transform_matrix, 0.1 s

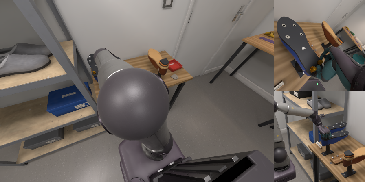R 466 4 166, 0 0 -100, 39 -92 0, 11, tips 19 28 105, 18 66 108, 7 44 64, -10 41 58, -22 40 52. Base. Camera 9 124 626, 56 -25 -79, -40 -91 0
matrix: 0.920 0.393 0.002 0.466 0.393 -0.920 -0.003 0.004 0.000 0.003 -1.000 0.166; gripper: 0.011; thumb: 0.019 0.028 0.105; index: 0.018 0.066 0.108; middle: 0.007 0.044 0.064; ring: -0.010 0.041 0.058; little: -0.022 0.040 0.052
base: 0.000 0.000 0.000

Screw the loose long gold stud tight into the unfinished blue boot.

matrix: 0.884 0.468 0.001 0.466 0.468 -0.884 -0.003 0.004 0.000 0.004 -1.000 0.166; gripper: 0.012; thumb: 0.018 0.028 0.105; index: 0.017 0.067 0.108; ring: -0.010 0.042 0.058; little: -0.022 0.041 0.052
